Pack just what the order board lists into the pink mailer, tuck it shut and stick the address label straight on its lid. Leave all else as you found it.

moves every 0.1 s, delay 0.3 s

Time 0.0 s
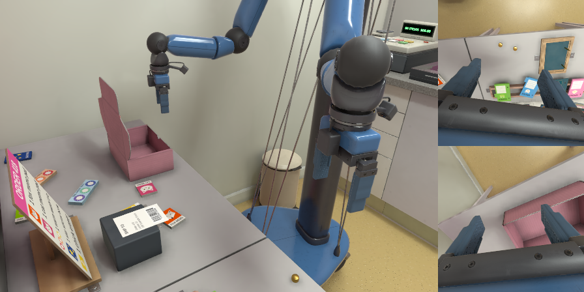C528 R450614541500600500530500404094e520560579 L555589371500600500530500405094e574552445

hold
R498498509498498504500 L491500506500502504500
R496496523495494509500 L475501516499505510500
R494495536493491514500 L461502526498507515500
R493492545491490518500 L452502533498508519500
R494490550490489520500 L447501535498509521500
R495489550490489520500 L445502536498510522500
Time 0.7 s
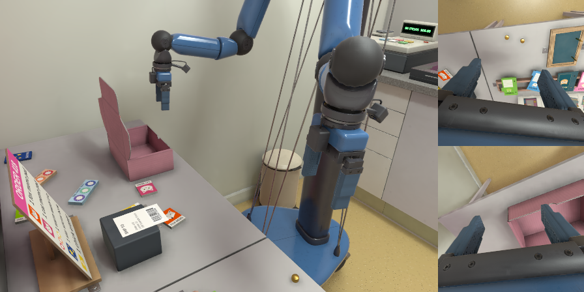C528 R449613547491599495536498407094e524562583 L548590375490600500525502403094e574554448

R495489544491491519500 L445503535498510522500
R496490536493492517500 L444503534499510522500
R498494523496495511500 L444502535499511522500
R499498509 L445501535498510522500
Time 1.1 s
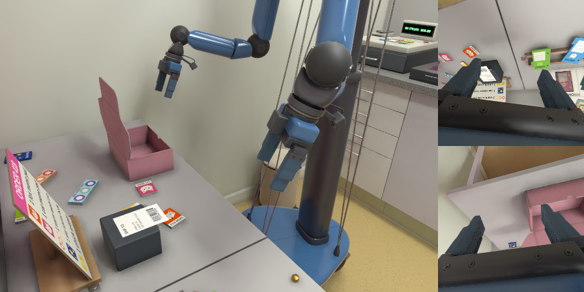C528 R446609569465591477551497414094e542568596 L525591391460592500510504401094e574561460

R499500502500500501500 L451500532498509521500
L459500528499508518500
L473500518499505512500
L489500507
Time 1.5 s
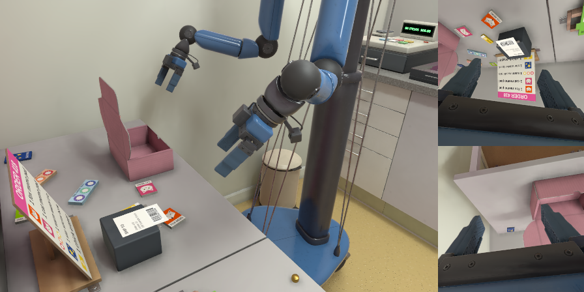C528 R445607577455584469556500417094e551568598 L501591406433574506493502400094e575564471

hold
hold
hold
R500500503
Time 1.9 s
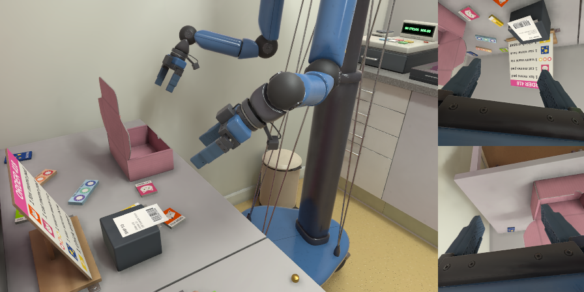C528 R445607577455584469556500417094e551568598 L491592412424565510487500401094e575566475

R500500517501504498500
R500500533502509495500
R500500547502513494500
R501501554503515493500
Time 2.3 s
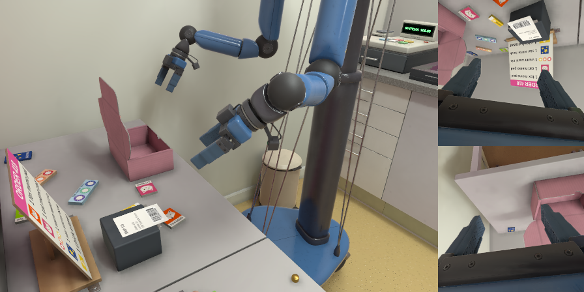C528 R445607578455584470555500417094e551568598 L491592412424564510487500401094e575566475

R501501551503514494500
R500500541503512495500
R501500523502507497500
hold
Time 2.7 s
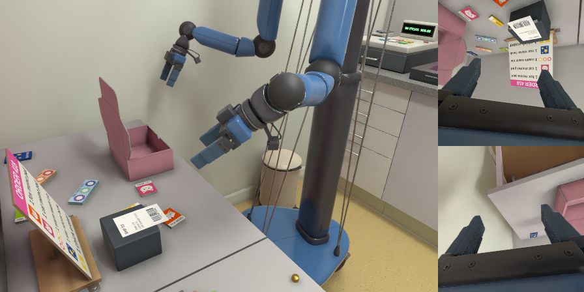C528 R446607599458589482538499408094e549568599 L491592412424564510487500401094e575566475

R500500500
hold
hold
B502499502
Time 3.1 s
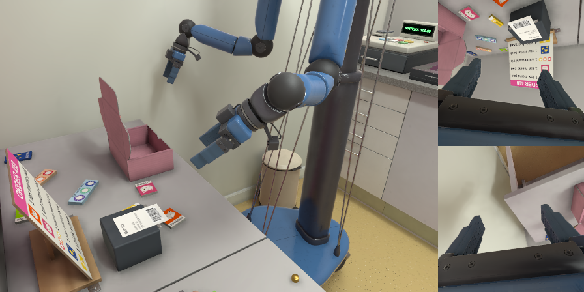C528 R446607608460591487530499405094e547568600 L491592412424564510487500401094e575566475

B506498505
B511496508
B516494510
B520492514
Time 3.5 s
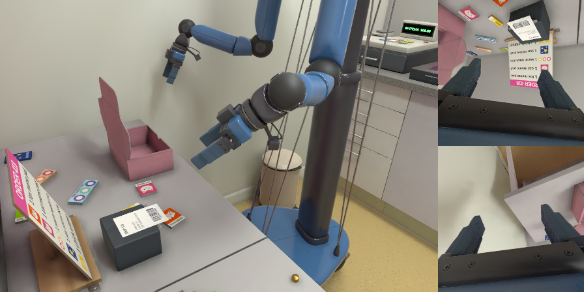C528 R445607607460591487530500405094e546568600 L492591412424564510487500401094e575566475

B523491517
B526490519
B530489521
B532488524
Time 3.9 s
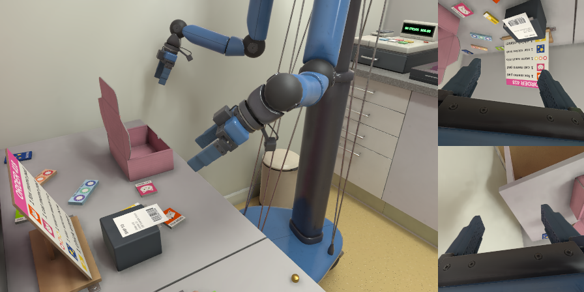C528 R435607602460591485534500406094e538568599 L489592409424564507491500400094e570566475

B535488526
R499500500 B536487526
B538486527
L499500500 B538486528
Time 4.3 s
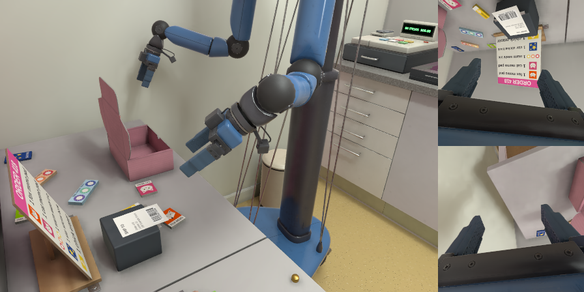C528 R418607592461591483540500408094e521568596 L485591403423564501498500400094e562566475

B539486528
B539486528
B538486528
B536487527
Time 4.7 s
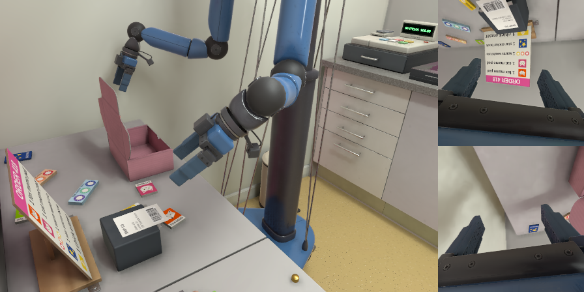C528 R397607578463591479548500412094e500568591 L479592395424564495506500400094e551566473

B535488525
B533488523
B530489522
B527490520
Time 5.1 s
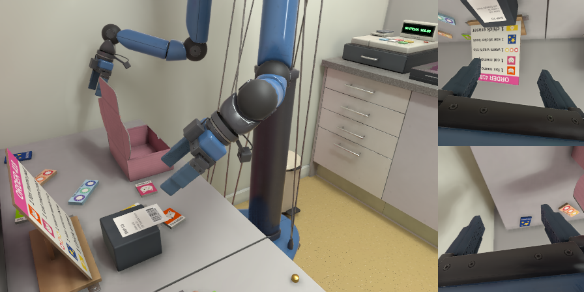C528 R378607562465591476555500417094e479568583 L475592387424565489515500401094e540566471

B523491517
B519492514
B515494511
B512496508
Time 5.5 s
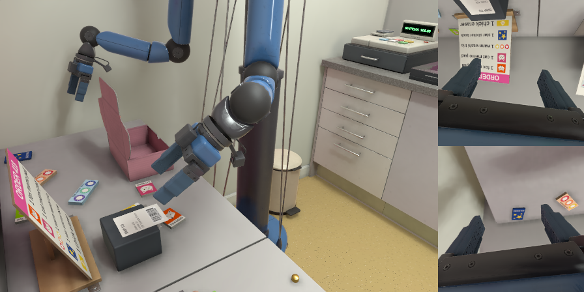C528 R364607549467591474560500420094e463568576 L472592380425565484521500402094e531566468

B507498505
hold
hold
hold
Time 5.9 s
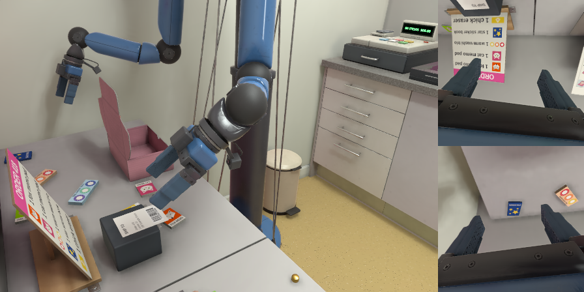C528 R357607542468591473563500422094e455568572 L471592377426565481524500403094e526566467

hold
hold
hold
hold
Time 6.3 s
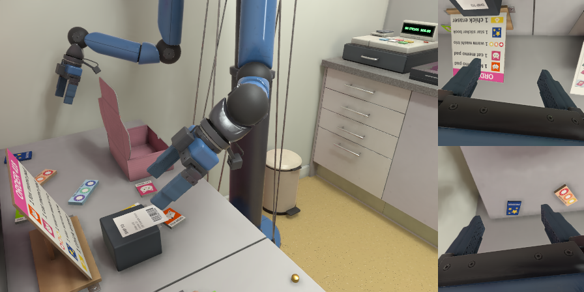C528 R358607542467591473563500422094e454568572 L472591377426564481524500403094e526566466

hold
hold
hold
R500502500 L500502500
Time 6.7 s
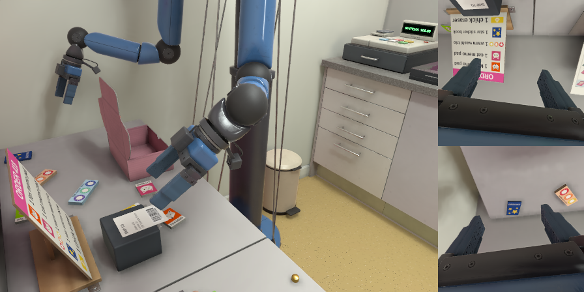C528 R357607542467591473563500422094e454568572 L471592377426564481524500403094e526566466

R500509500e500509500 L500508500e500509500
R500517500e500518500 L500517500e500518500
R500523500e500522500 L500523500e500522501
R500525500e501521500 L500525500e500521501
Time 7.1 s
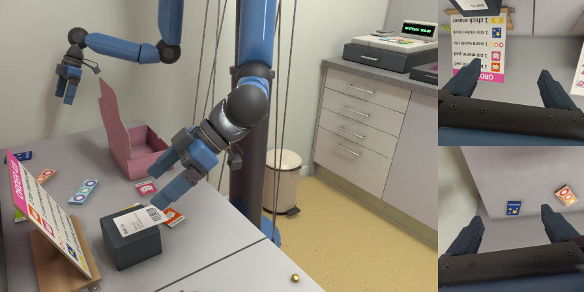C528 R357608542467591473563500422094e454568572 L472592377426564481524500403094e526566466

R500523500e501520500 L500523500e500521500
R501519500e500520500 L500519500e500520500
R500513500e499520500 L500513500e500520499
R500506501e499512500 Le500512499
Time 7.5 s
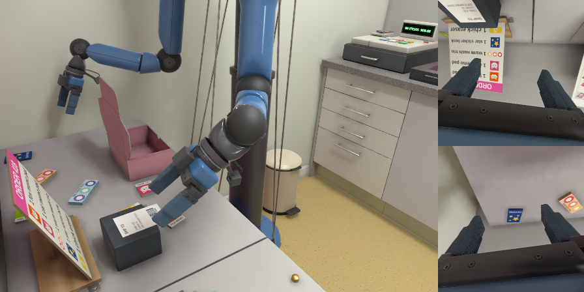C528 R357619542468591473563500422094e454577572 L472603377426564481524500403094e526574467

hold
R500499500
hold
hold
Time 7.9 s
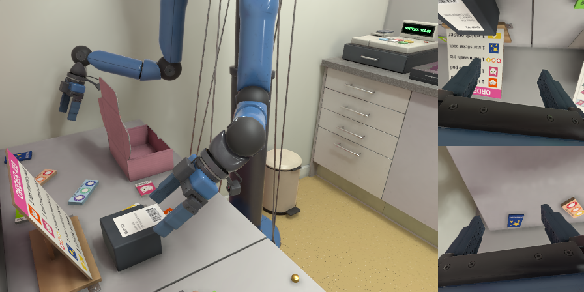C528 R357623542467591473563500422094e454584572 L471607377426564481524500403094e526582466

L495506518499506498489
L488512536498513495500
L483516549497519494500
L481518557497523493500
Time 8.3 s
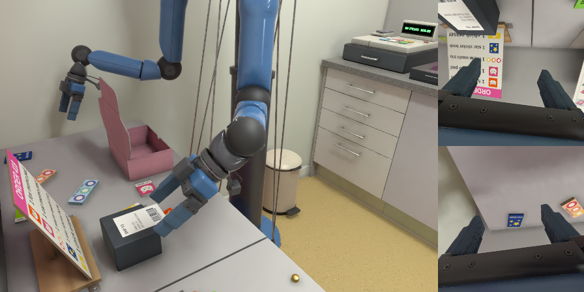C528 R358623542467591473563500422094e454584572 L471608378426565482523499403094e526582466

L481520560497524492500
L481520560497525492500
L481521559497526492500
L481522558496526492500
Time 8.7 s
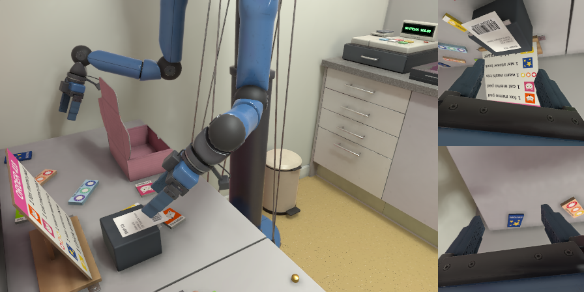C528 R357623542467591473563500422094e454584572 L464615400430572501493494400083e526583475

L481522558496525492500
L482522559497525492500
L483522558498526492500
L484522557498526492500
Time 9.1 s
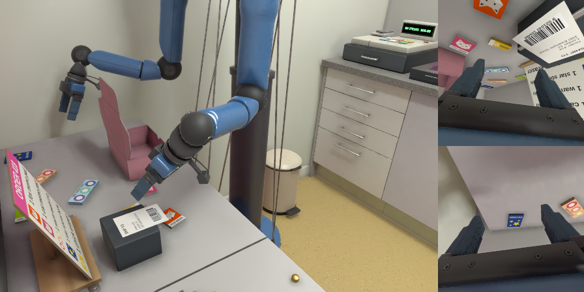C528 R357623542467591473563500422094e454584572 L455625427444580521455492411083e526584483

L485522553497524493500
L487523546498521493500
L491524532499514495500
L494524517500508498500
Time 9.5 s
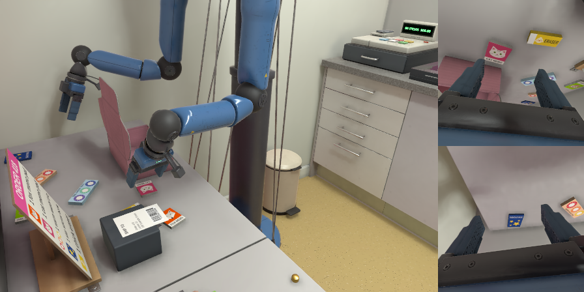C528 R357623542467591473563500422094e454584572 L448635452466587535423496436083e527584486

L498515506500503499500
hold
L500500500500500500500
hold
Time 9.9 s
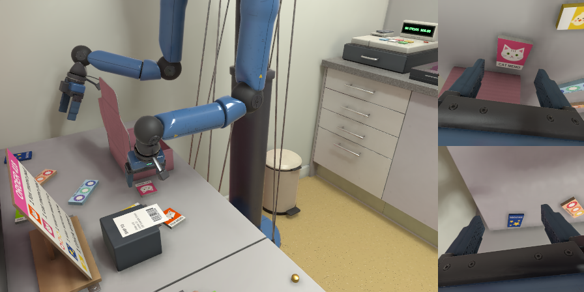C528 R357623542467591473563500422094e454584572 L445645464479590539412500452083e524584485

hold
L500501500
L501504500
L501506500
L501506501
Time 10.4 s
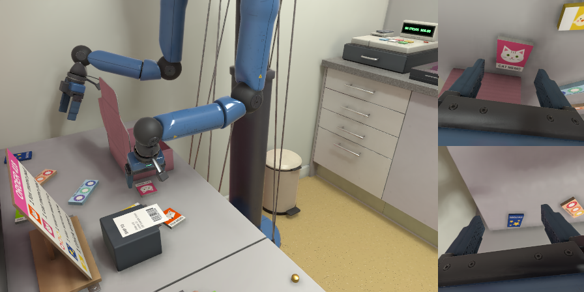C528 R357623542467591473563500422094e454584572 L445645464479590538412500452083e523584485

L501505501
L501505501
L500505500
L500505500
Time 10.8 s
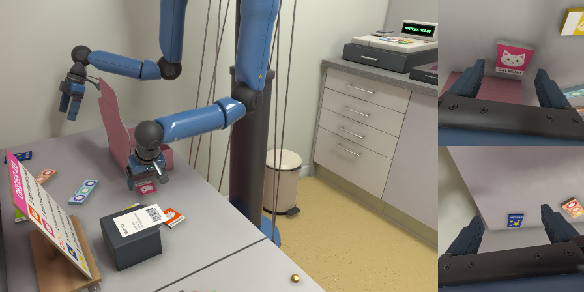C528 R357623542467591473563500422094e454584572 L445648465479590538412500452083e524584485

L501505500
L501506500
L500506500
L500505500
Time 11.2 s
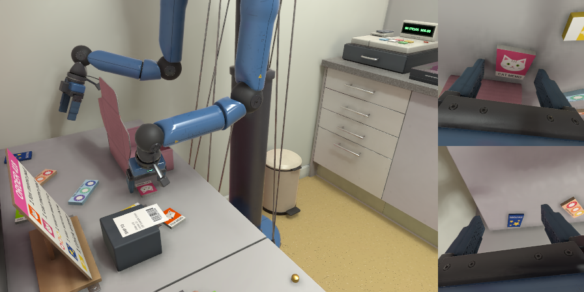C528 R357623542467591473563500422094e454584572 L445650465479590538412500452083e523584485

L500500500
hold
hold
hold
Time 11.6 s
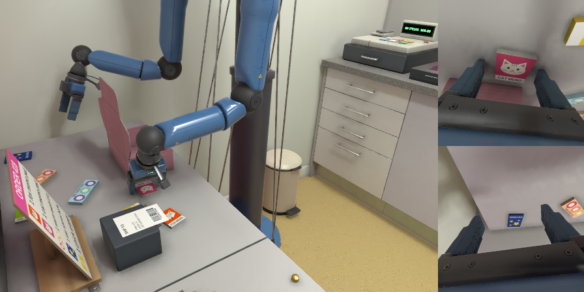C528 R358623542467591473563500422094e454584572 L445652465479590539412500452083e523584485

hold
hold
L500500500500500500463
hold
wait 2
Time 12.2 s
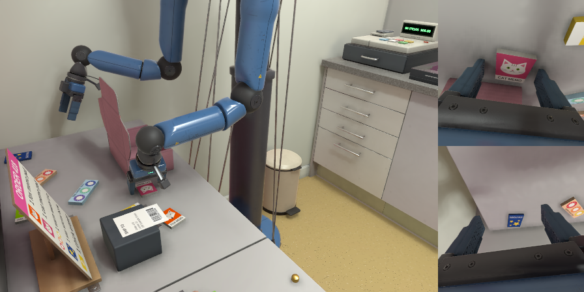C528 R358623542467591473563500422094e454584572 L445652465479590538412500452083e523584485

hold
hold
L500499501
L500494501500500500494
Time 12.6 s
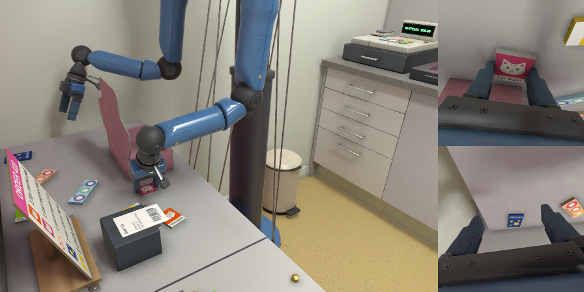C528 R357623542467591473563500422094e454584572 L445652465479590538412500452051e523584485

L501489500
L504482500501500500500
L508477500501499500500
L514473503502498500500
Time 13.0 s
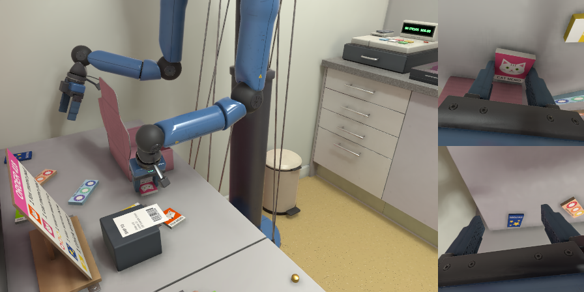C528 R357623542467591473563500422094e454584572 L445650465479590538412500452051e524584485

L518470508503498500500
L516465518503498501500
L510463529502497501500
L498468540500498501500
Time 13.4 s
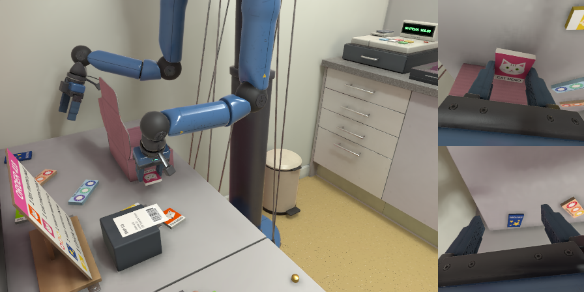C528 R357623542467591473563500422094e454584572 L450639466478589540413501450051e527584488

L485476547499499501500
L475488549499499501500
L469501547499500501500
L468515540499501500500
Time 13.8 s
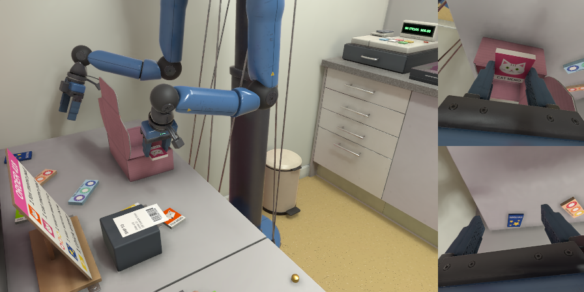C528 R358623542467591473563500422094e454584572 L452625480475589539415500447051e536584493

L471528532499501499500
L481539519500501499500
L492545507
L497540501500500500500
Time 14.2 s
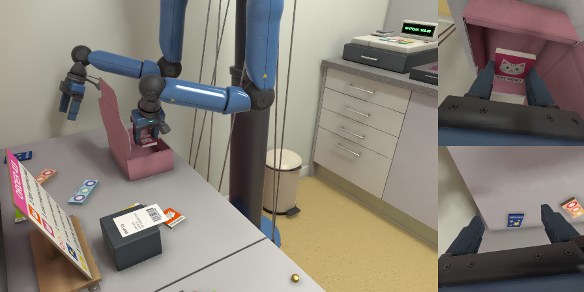C528 R357623542467591473563500422094e454584572 L439628498476590537415499447051e533584490

L499532500
L500522500
L501514500
L500507500
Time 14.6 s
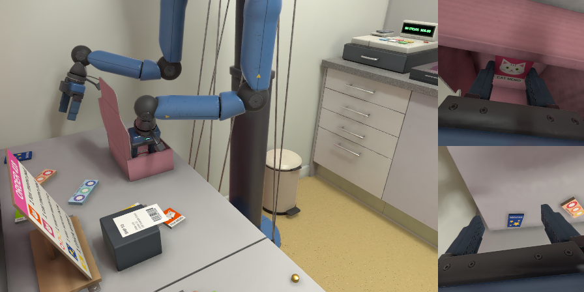C528 R357623542467591473563500422094e454584572 L436645502477590538415500448051e528585489

L500502500
hold
hold
L500500500500500500516
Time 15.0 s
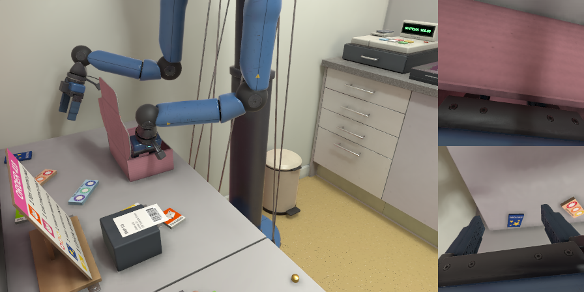C528 R357623542467591473563500422094e454584572 L436651502477590537415500448051e528584489

hold
hold
hold
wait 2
L501498500
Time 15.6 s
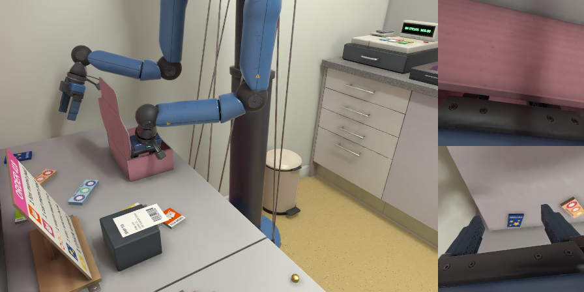C528 R357623542467591473563500422094e454584572 L436651502477590537415500448061e527584489

L501489500
L500478500
L500466500
L501458499500499500500
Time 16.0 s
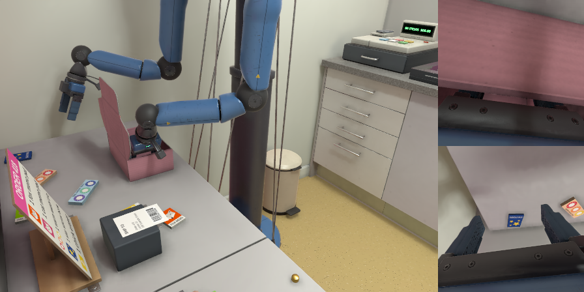C528 R357623542467591473563500422094e454584572 L436650502477590537415500448067e528584489

L507460492499492498500
L513467483498483496500
L518477474497477495500
L521485467497474495500
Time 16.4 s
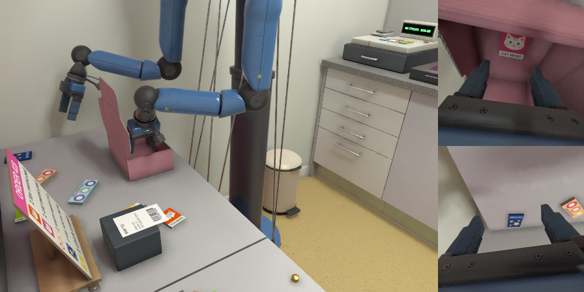C528 R357623542467591473563500422094e454584572 L436634501476590536416500446067e529585489

L522492463498473494500
L522498459498472494500
L519505456499472493500
L516510454500473493500
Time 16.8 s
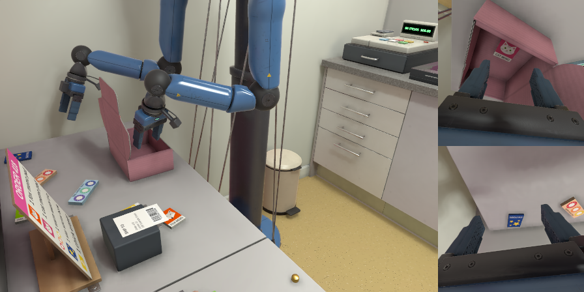C528 R358623542467591473563500422094e454584572 L444625489472593524440502420067e537584490

L511514453500473492500
L506517453500473492500
L499519455500473491500
L493519459500473491500
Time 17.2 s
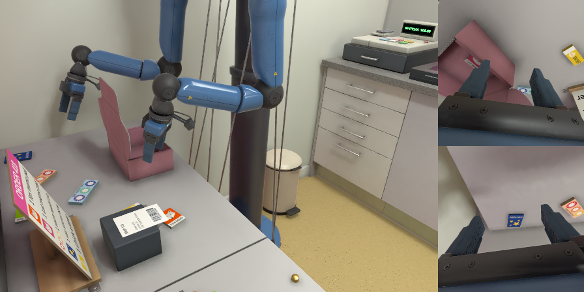C528 R358623542467591473563500422094e454584572 L452627470475596512478506403067e540584493

L488517463500474491500
L485515467500474491500
L482513472500473491500
L481512477500474491500
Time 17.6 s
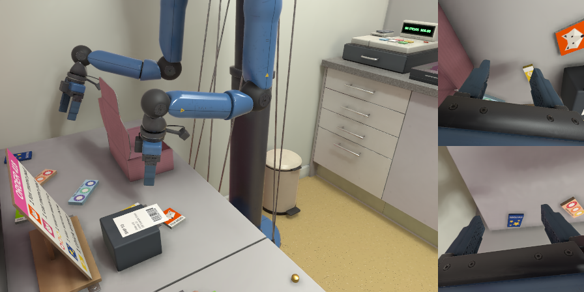C528 R358623542467591473563500422094e454584572 L451635451484599504520507402067e530584490

L484516484499480493500
L488520490499485496500
L493513496499492498500
L498503499
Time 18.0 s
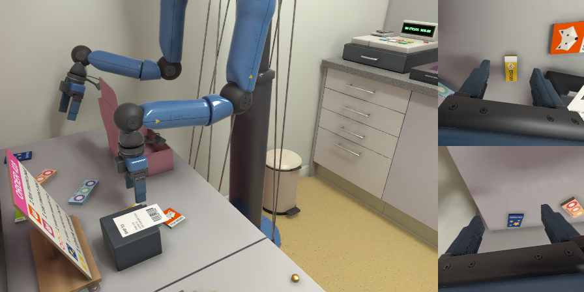C528 R357623542467591473563500422094e454584572 L443641439497600501556502417067e515583481

hold
hold
L499509500500496500500
L498517499501493500500
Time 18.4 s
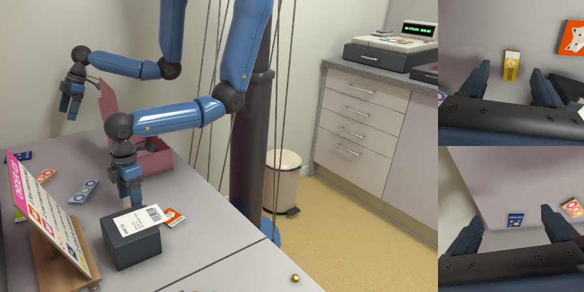C528 R357623542467591473563500422094e454584572 L441646437500600500564500424067e509582478

L498515499
L499510499500499501500
L500505500
hold
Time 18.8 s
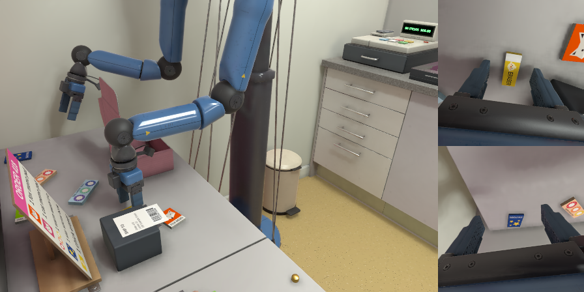C528 R357623542467591473563500422094e454584572 L440651437500600501569500428067e509581477

hold
hold
L500500500500500500460
L500500500500500500460
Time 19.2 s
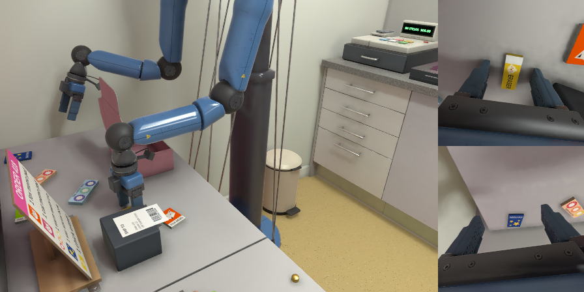C528 R357623542467591473563500422094e454584572 L440653437500600500569501428067e508581477

L500500500500500500460
hold
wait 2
L500500500500500500460
L500500500500500500469
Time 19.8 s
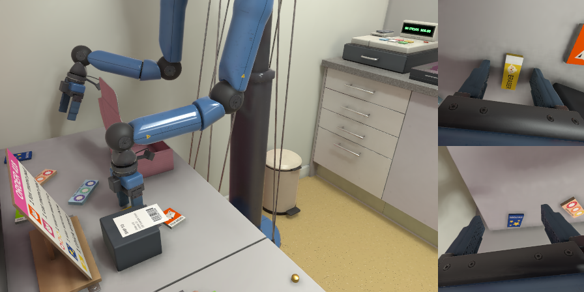C528 R357623542467591473563500422094e454584572 L440653437500600500569501428067e508581477

hold
hold
L500498500
L500494500500500500495
